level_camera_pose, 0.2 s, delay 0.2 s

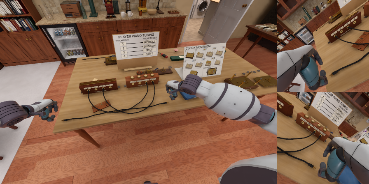R 232 598 473, 4 100 0, -19 1 98, 12, tips 25 36 133, 26 81 135, 8 55 93. L -537 601 317, -3 100 -1, 21 0 -98, 12, tips 24 -36 133, 26 -81 135, 8 -55 93. Base. Head -8 50. Camera 1502, 0 77 64, 100 0 0
R558650368504600500481501598012t500500500i500500500m500500500 L366650329497600499521500402012t500500500i500500500m500500500 B500500500 E500500

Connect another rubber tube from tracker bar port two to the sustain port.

R553671367504600500481500598011 L371671331497600499521500402012
